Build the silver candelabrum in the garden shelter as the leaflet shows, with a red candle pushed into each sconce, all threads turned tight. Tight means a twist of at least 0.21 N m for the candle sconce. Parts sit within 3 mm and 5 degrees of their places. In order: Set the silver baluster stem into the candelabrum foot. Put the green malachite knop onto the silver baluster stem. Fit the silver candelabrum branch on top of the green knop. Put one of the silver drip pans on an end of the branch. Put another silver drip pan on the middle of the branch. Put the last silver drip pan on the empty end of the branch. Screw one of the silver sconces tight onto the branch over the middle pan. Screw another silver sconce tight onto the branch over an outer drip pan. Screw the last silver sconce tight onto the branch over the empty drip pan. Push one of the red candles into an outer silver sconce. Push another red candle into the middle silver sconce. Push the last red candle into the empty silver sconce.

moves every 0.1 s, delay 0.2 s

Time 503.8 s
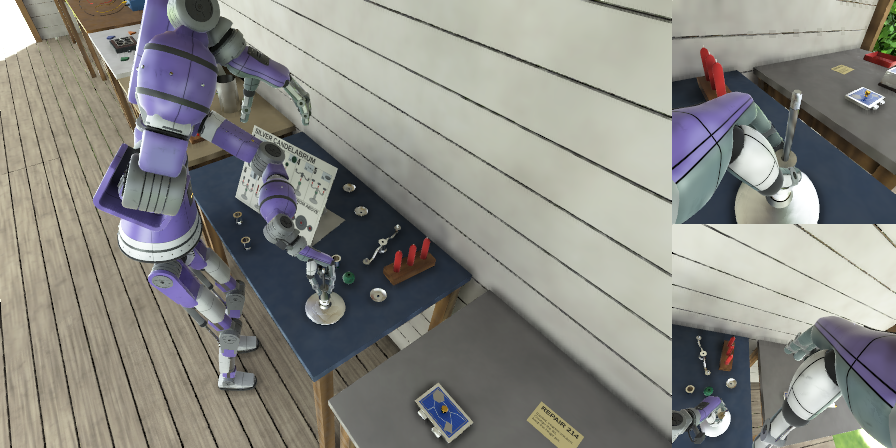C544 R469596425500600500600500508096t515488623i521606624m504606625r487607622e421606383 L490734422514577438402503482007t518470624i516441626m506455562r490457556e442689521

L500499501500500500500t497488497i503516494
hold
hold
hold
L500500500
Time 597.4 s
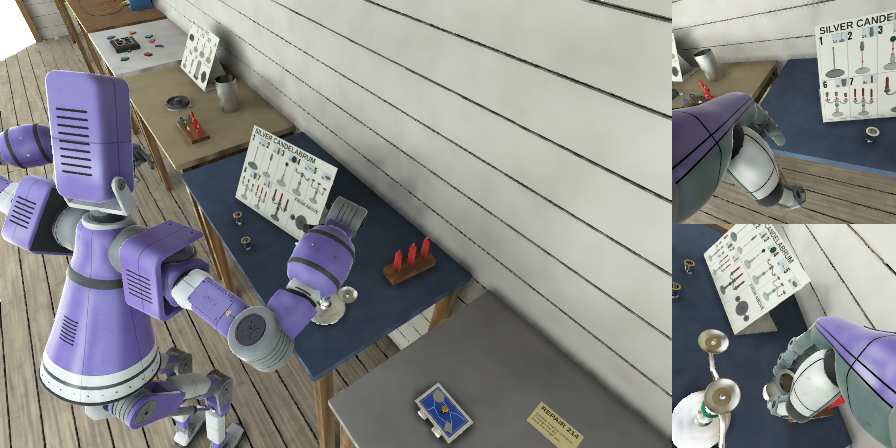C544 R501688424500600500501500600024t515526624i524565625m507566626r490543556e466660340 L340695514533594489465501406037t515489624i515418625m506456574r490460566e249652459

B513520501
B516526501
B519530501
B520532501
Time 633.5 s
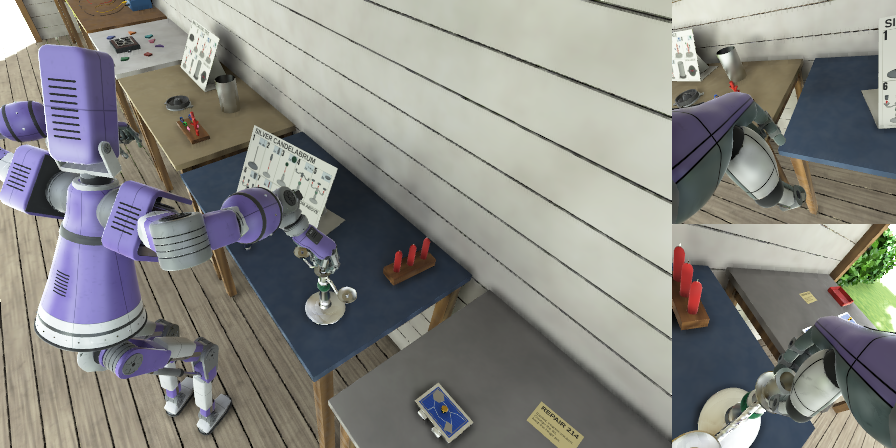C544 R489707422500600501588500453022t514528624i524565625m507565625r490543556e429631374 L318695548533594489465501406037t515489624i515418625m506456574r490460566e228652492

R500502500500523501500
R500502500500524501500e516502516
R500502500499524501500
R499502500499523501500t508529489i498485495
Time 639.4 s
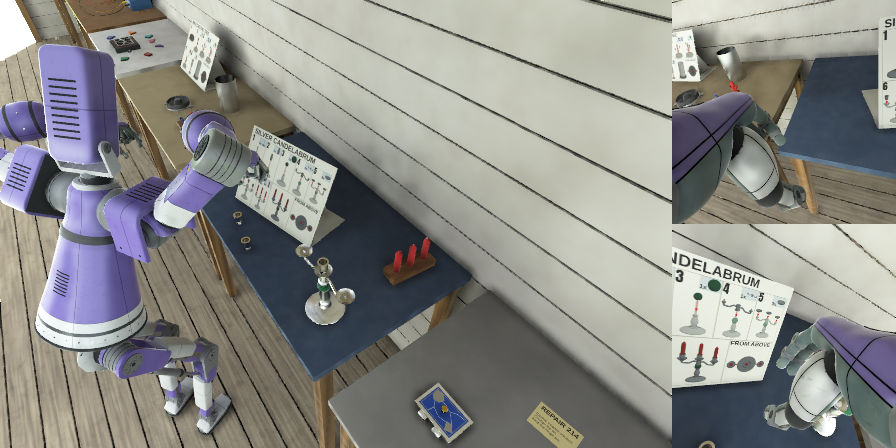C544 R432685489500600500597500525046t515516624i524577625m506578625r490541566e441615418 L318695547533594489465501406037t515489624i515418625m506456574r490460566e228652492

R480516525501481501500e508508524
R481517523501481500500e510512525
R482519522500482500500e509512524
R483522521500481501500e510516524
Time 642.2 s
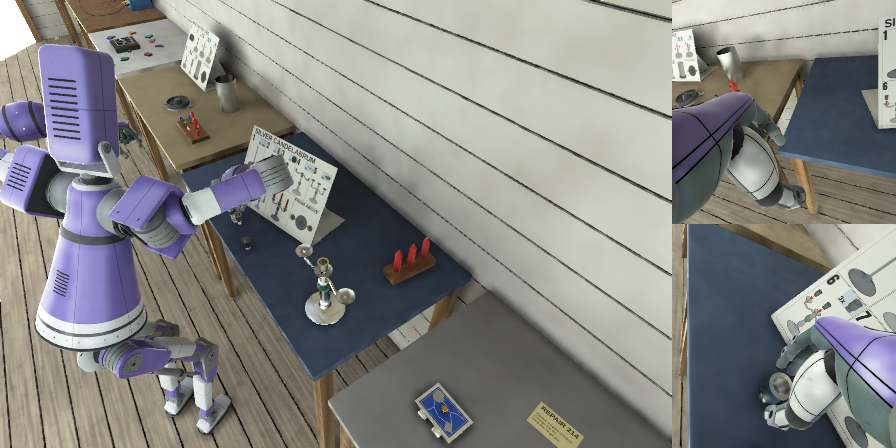C544 R407749519500600500508500600046t515516624i524577625m506578625r490541566e457658458 L318695548533594489465501406037t515489624i515418625m506456574r490460566e228652492

hold
Rt500503500i500498500m500497500
Rt500509500i500492500m500492500
Rt500512500i500489500m500488500
Rt500511500i500489500m500488500
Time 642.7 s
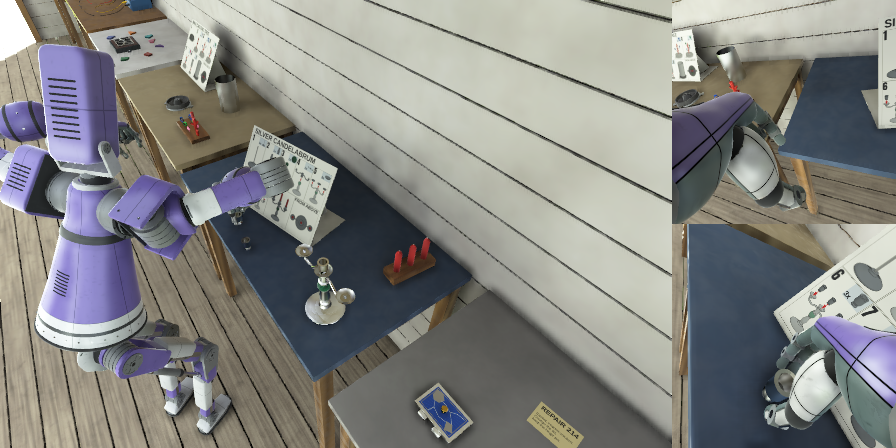C544 R407751519500600500508500600043t515518624i524576625m506576625r490541566e457660459 L318695547533594489465501406037t515489624i515418625m506456574r490460566e227652492

Rt500509500i500490500m500495500
Rt500499500i500501500m500499499
Rt501504498i499500499m500498498
Rt501508497i499498498m500495498r500500497
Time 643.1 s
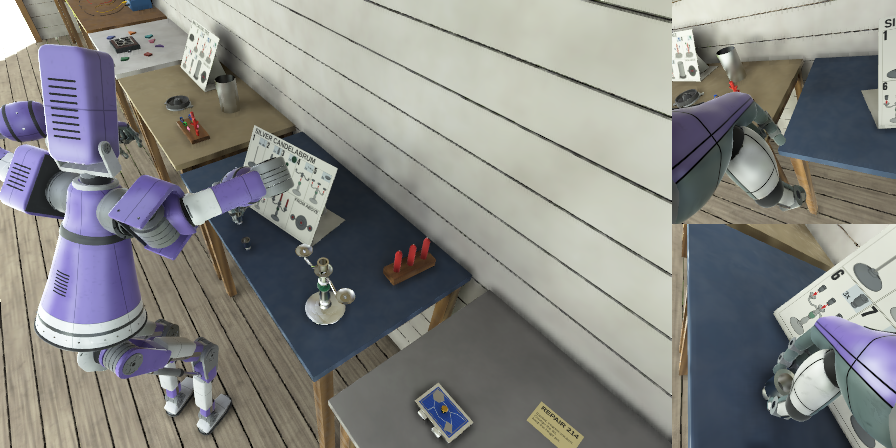C544 R407751519500600500508500600025t515526625i524566626m506566626r490541566e457660459 L318695547533594489465501406037t515489624i515418625m506456574r490460566e227652492

Rt501511498i499495499
Rt500509498r500500497
R500500500t500509498m500494498r500500497
Ri500495499
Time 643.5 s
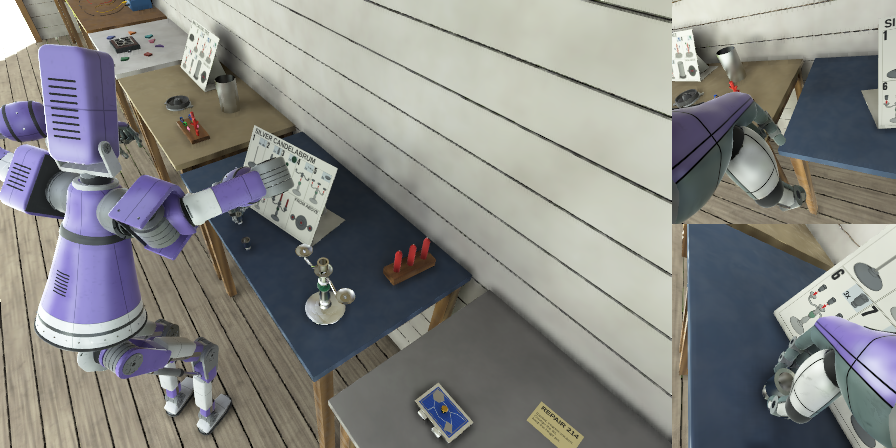C544 R407751519500600500508500600024t515527624i523567625m506566625r490541563e457660459 L318695547533594489465501406037t515489624i515418625m506456574r490460566e227652492

Rr500500497
R500499500
R500490500t500510498r500501497
R502480498
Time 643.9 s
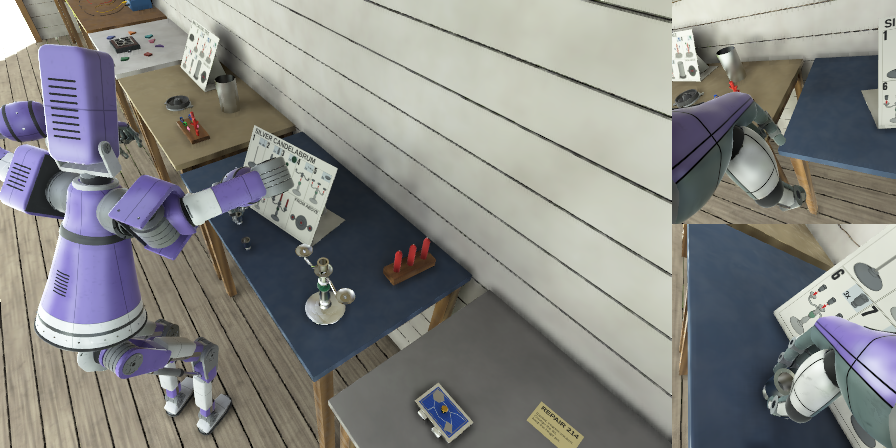C544 R407751519500600500508500600024t515527624i524566625m506566625r490541560e457660459 L318695547533594489465501406037t515489624i515418625m506456574r490460566e227652492

R511472493500501500500
R520469486500502500500r500501498
R528470479500503500500
R532471475500504500500
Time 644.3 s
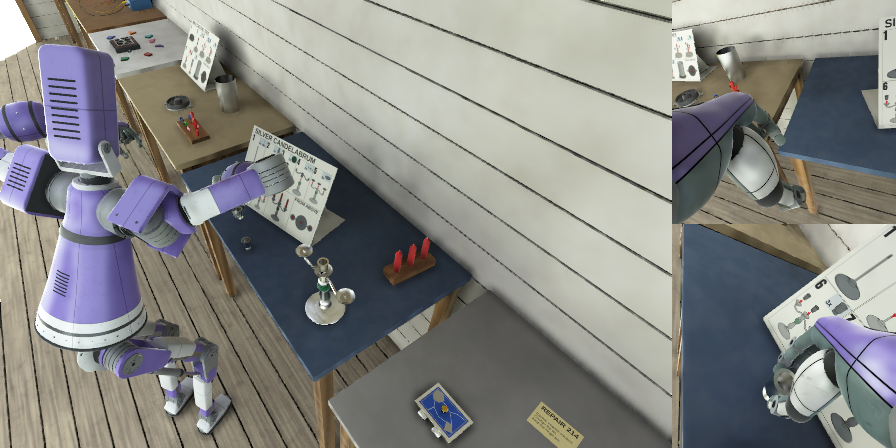C544 R410742517500600500509500600024t515527624i524566625m506566625r490542557e458654454 L317695548533594489465501406037t515489624i515418625m506456574r490460566e227652492

R535472472500504500500
R535474471499503500500e503508431
R536475469499504499500
R535476468499504499500
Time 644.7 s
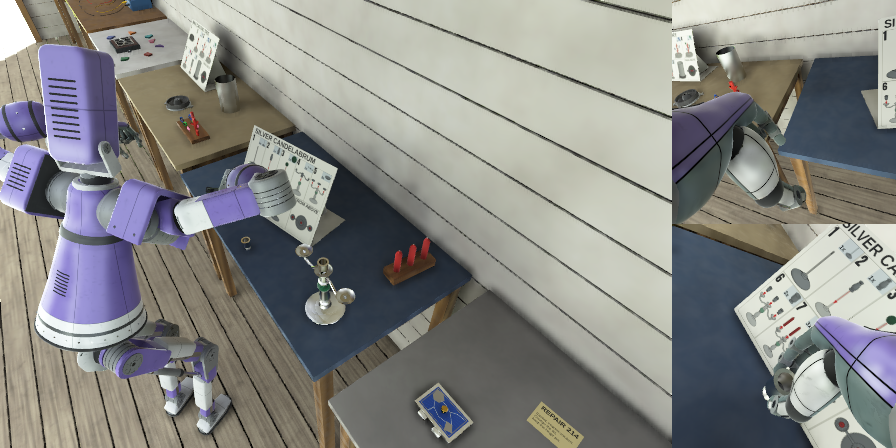C544 R424729506500600501514499599024t515527624i524566625m506566625r490542556e461649429 L318695548533594489465501406037t515489624i515418625m506456574r490460566e227652492

R531478470500503500500
R528481472499503500500e485589460
R528483470498503500500e480568476
R532481465498504499500e478551481
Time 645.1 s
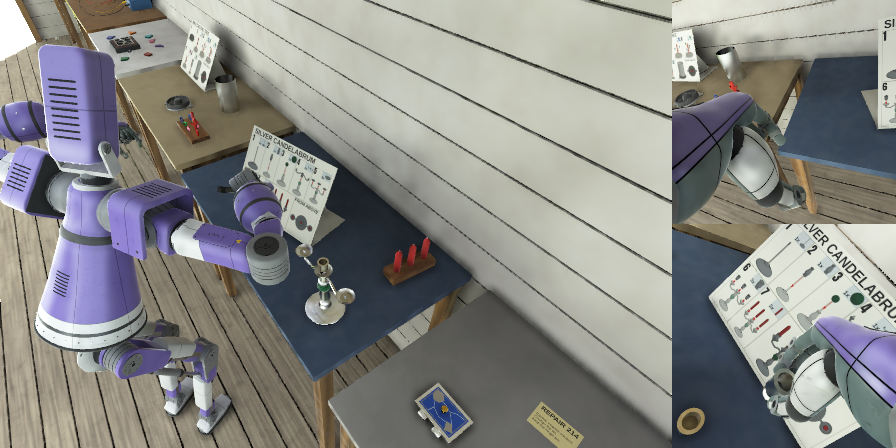C544 R438719493499600502519498598024t515527624i524566625m506566625r490542556e460673399 L318695547533594489465501406037t515489624i515418625m506456574r490460566e228652492

R533481463499504499500e479538485
R533481461498504500500e483524487
R532481460498504500500e486513488
R531481460498504499500
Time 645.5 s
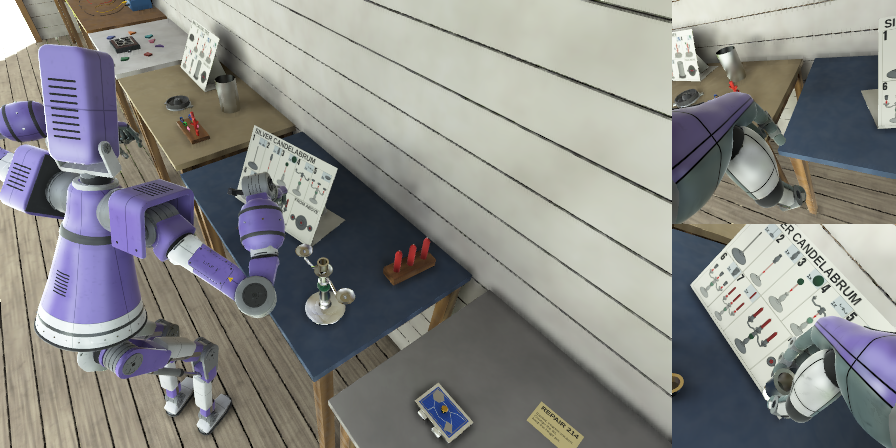C544 R451710478500600502524498597024t515527624i524566625m506566625r490542556e450698390 L318695547533594489465501406037t515489624i515418625m506456574r490460566e227652492

R530482460499504499500
R530483458499504500500
R528487456498504500500e492501489
R525491456498504500500e488493478
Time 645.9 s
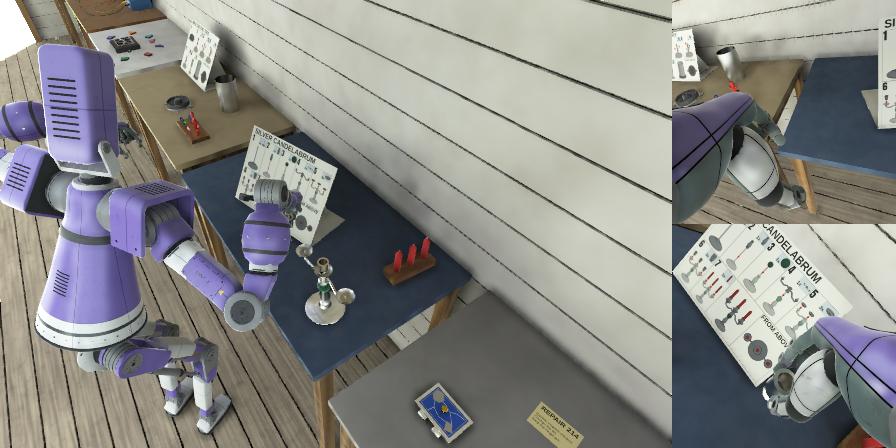C544 R464702462500600502529498596024t515527624i524566625m506566625r490542556e445705386 L318695548533594489465501406037t515489624i515418625m506456574r490460566e227652492

R520499462499503500500e486494479
R513508474e487503487
R507510486
R503505494
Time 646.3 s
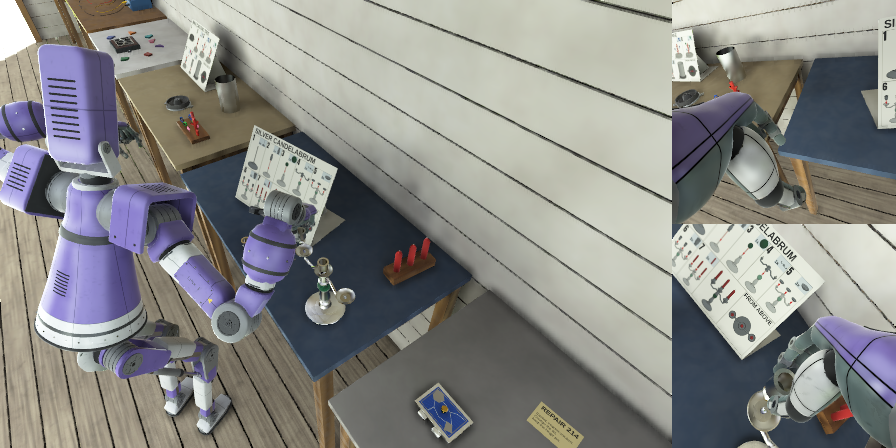C544 R474700445500600501533499594024t515527624i524566625m506566625r490542556e439704379 L318695547533594489465501406037t515489624i515418625m506456574r490460566e227652492

hold
R500500500
Rt502510498i499495499m500495499r500501500
R500501501 L500500500
R499503502
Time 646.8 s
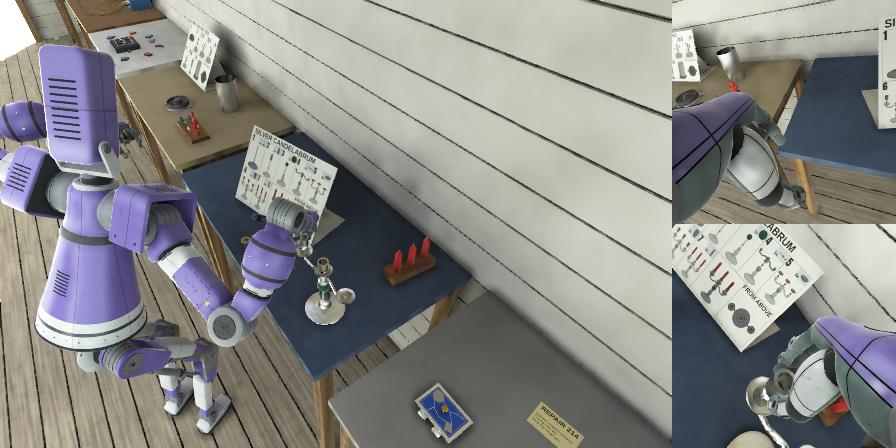C544 R475703442500600501533499594024t515527624i524566625m506566625r490542556e437706378 L318695547533594489465501406037t515489624i515418625m506456574r490460566e228652492

R499505502
R500506501
R500505500
R500505500
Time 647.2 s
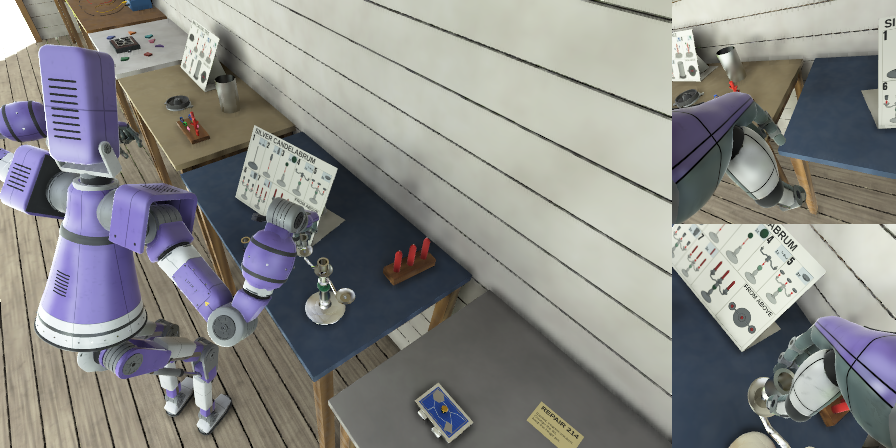C544 R475704443500600500534500594024t516527624i524566625m507566626r490543555e437706377 L318695547533594489465501406037t515489624i515418625m506456574r490460566e228652492

R500506500
R500506500t500510497
R500505500
R500504500
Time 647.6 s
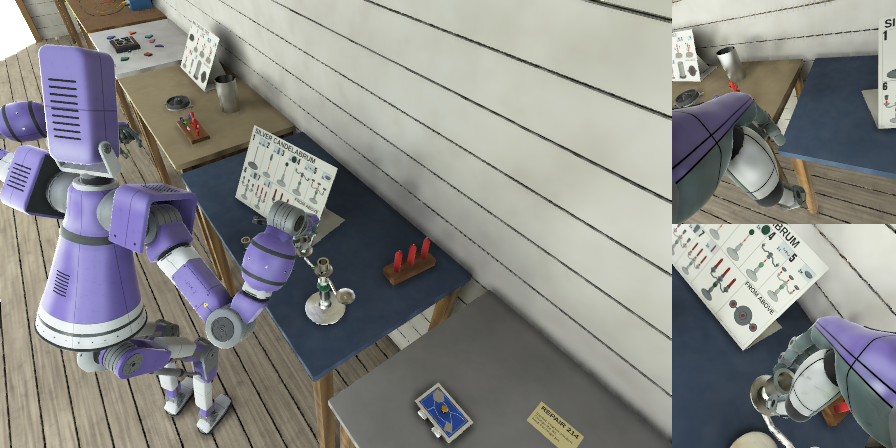C544 R475706443500600500533500594024t516527624i524566625m507566626r490543555e435708377 L318695547533594489465501406037t515489624i515418625m506456574r490460566e228652492

R499503500
hold
R500500500
hold
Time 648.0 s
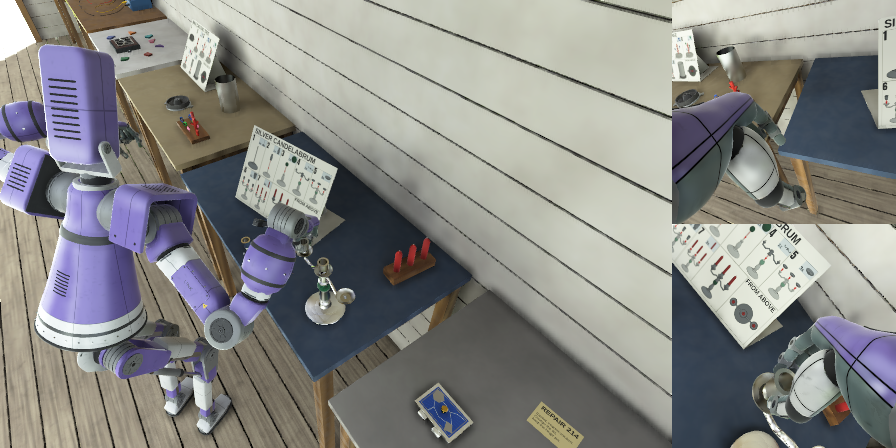C544 R475708443500600501534499594024t515527624i524566625m507566626r490543555e435709377 L318695547533594489465501406037t515489624i515418625m506456574r490460566e228652492

hold
hold
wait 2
R499500500499503500500t500513497i499494498m499494498
R499500500499509500500t501522494i498489497m499490496r500499501
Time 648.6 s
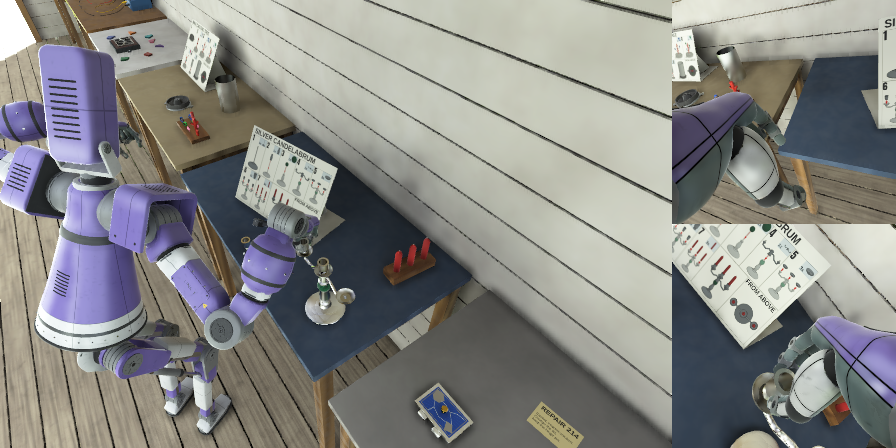C544 R475708443500600501534499594024t515527624i524566625m507566626r490543555e435708377 L318695547533594489465501406037t515489624i515418625m506456574r490460566e228652492

R500500500500526500500t502526491i498487496m499487495
R500500500500543500500t504527490i498486495m500486494
R500500500500551500500t504527490m500486494r500501500
R500500500500552500500i498485495e509472490
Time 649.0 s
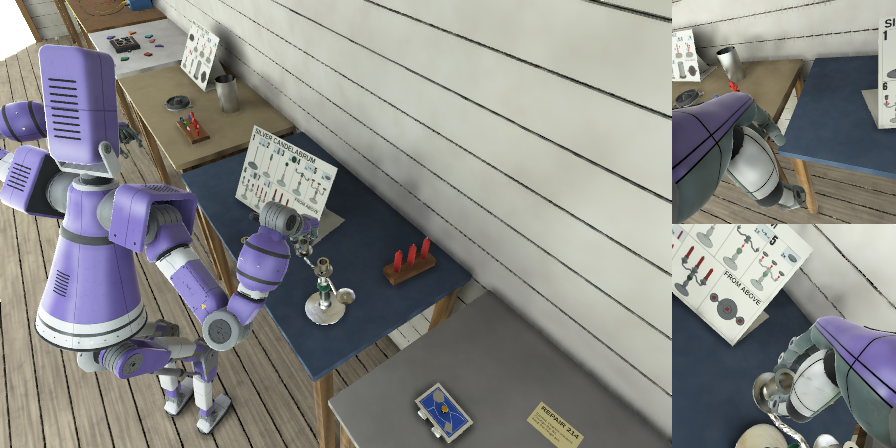C544 R475708443500600500558500582022t514528624i524566625m506565625r490542556e434709376 L318695547533594489465501406037t515489624i515418625m506456574r490460566e228652492

R500500499500552500500e516449486
R500499500500550500500e525441497
R500500500501540500500e523453506
R500500500501528499500t502526491i498486496m499487495e517469509
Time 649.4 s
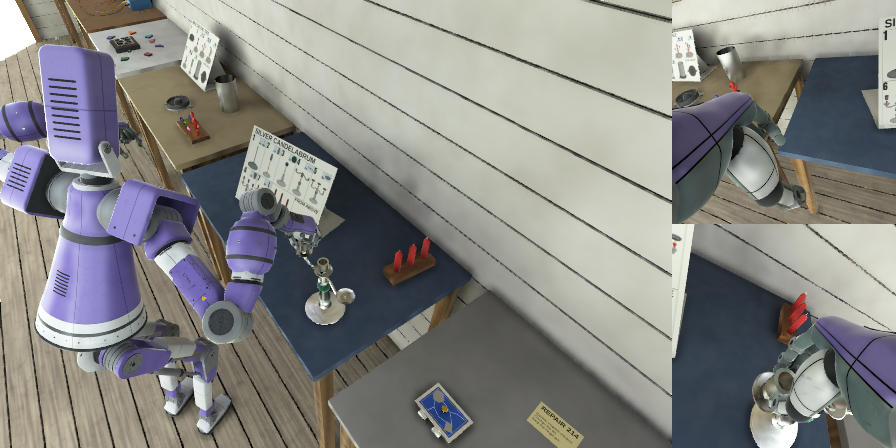C544 R475708443500600499598501518022t515528624i524566625m506565625r490543556e437697372 L317695548533594489465501406037t515489624i515418625m506456574r490460566e228652492

R500500500500523500500e516476512
R501500500500521500500t503525491i498487496e515474513
R501500500500515500500t503524492
Rt503523492m500488496e504492503
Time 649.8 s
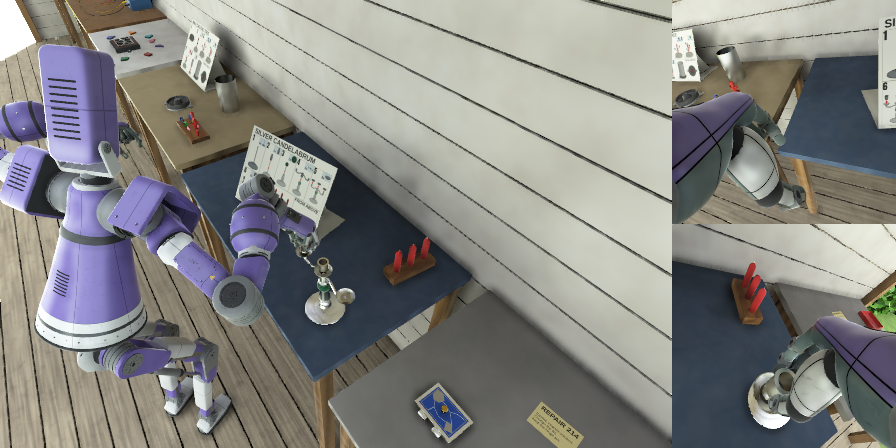C544 R475708443500600500597500475022t514528624i524565625m505565625r490543556e445681376 L318695547533594489465501406037t515489624i515418625m506456574r490460566e228652492

R501500500500501501500i498488496m500489496
Rt503523493
hold
R500500500t503519494i498490497m500491496
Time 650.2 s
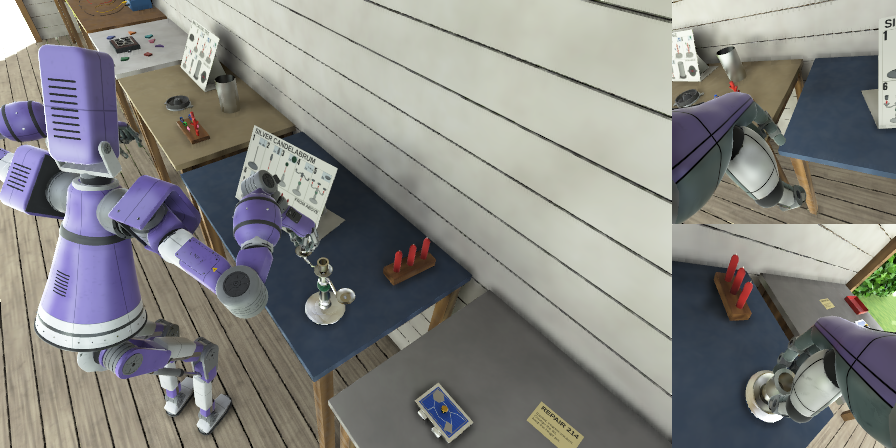C544 R475708443500600500594500466022t514528624i524565625m505564625r490543556e448676378 L317695547533594489465501406037t515489624i515418625m506456574r490460566e228652492

Rt501508498i499496499m500496499
R500500500500497500500t500500499i500501500m500501500
R500500500500480500500t500499500i500501500m500501500
R500500500500459500500t500499500i500502500m500502500e470512468
R499500499500448500500t500499500i500502500m500502500
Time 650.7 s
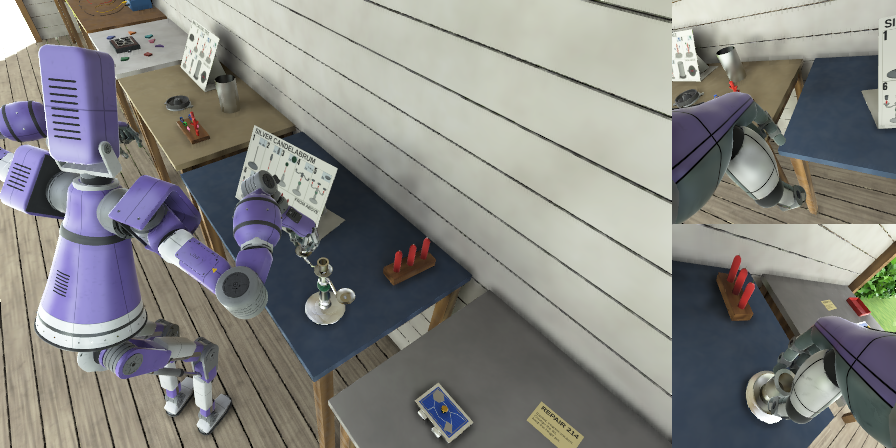C544 R475708443499600500596501472025t514526624i524566625m505566626r490543556e448677378 L318695548533594489465501406037t515489624i515418625m506456574r490460566e228652492

R499500499500444500500t500496500i500504500m500505500
R500500500501443500500t500493500i500508500m500508500r500498504e467517478
R500500500501444500500r500497507
R500500500501445500500m501504499r500497507
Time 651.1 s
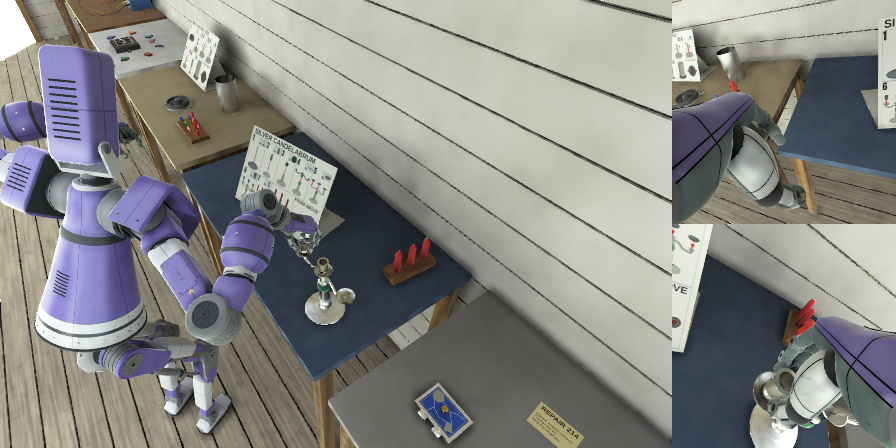C544 R475708443499600498589502547032t514523624i524570625m505570626r490543556e434683365 L317695547533594489465501406037t515489624i515418625m506456574r490460566e228652492

R501500500501444500500i499501500r500499505
R501499500501444500500r500500503
R500500500501446500500
R500500500500445500500r500500501
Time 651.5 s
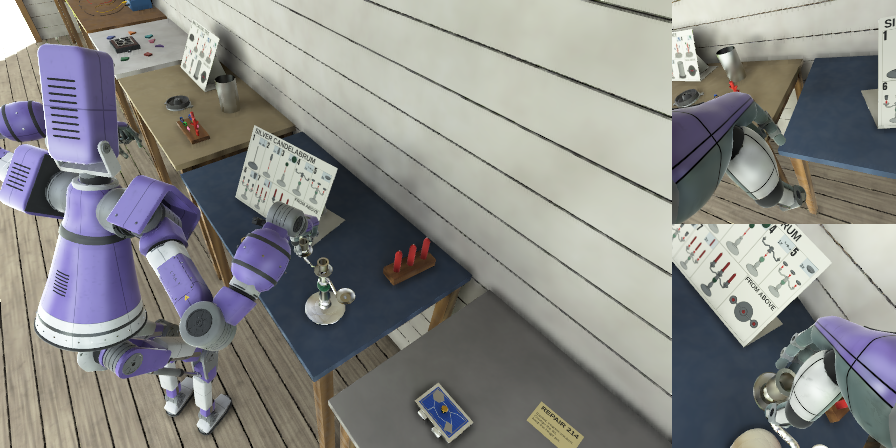C544 R475708443500600499526501597042t514518624i524576625m506575625r490540564e430687363 L318695547533594489465501406037t515489624i515418625m506456574r490460566e227652492

R500500500500444500500
R500500501499444500500e533482530
R500500501499445500500
R500501500499445500500
